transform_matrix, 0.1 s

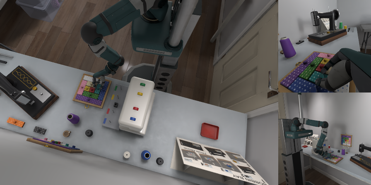R 350 312 34, 4 74 -67, 100 -3 3, 9, tips 15 29 125, 15 61 126, 7 44 68. Base. Camera 67 695 1141, 0 -33 -94, -99 -14 5
matrix: -0.005 0.999 0.040 0.350 0.674 -0.026 0.739 0.312 0.739 0.031 -0.673 0.034; gripper: 0.009; thumb: 0.015 0.029 0.125; index: 0.015 0.061 0.126; middle: 0.007 0.044 0.068
base: 0.000 0.000 0.000

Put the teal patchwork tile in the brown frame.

gripper: 0.015; thumb: 0.015 0.027 0.125; index: 0.015 0.067 0.126; middle: 0.007 0.042 0.072
